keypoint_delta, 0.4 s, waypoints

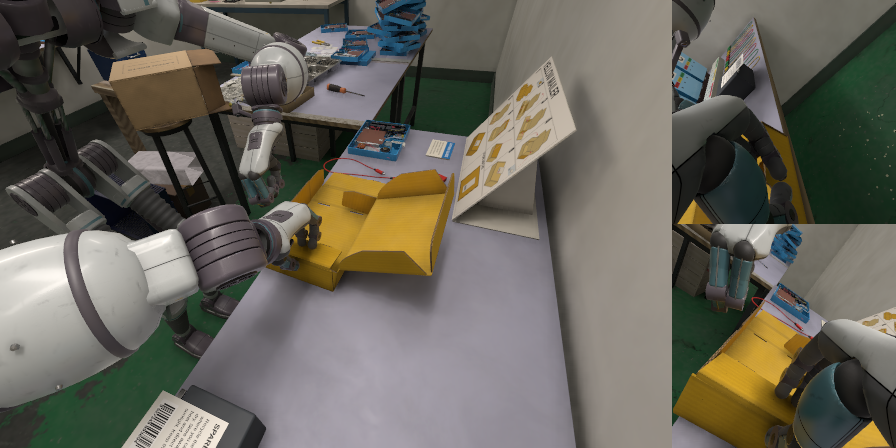R -97 455 393, 10 98 20, 40 -22 89, 33, tips 21 31 153, 30 84 155, 6 85 154. L -170 454 557, 22 97 -9, 29 2 96, 0, tips 24 -45 133, 27 -71 135, 9 -54 93. Base. Camera 533, -4 70 72, 100 5 0

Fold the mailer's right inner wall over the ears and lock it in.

R501501499503499505499501497t499501500i500500500m500498501 L503501499498501500498501500t500500500i500500500m500500500 B500500500
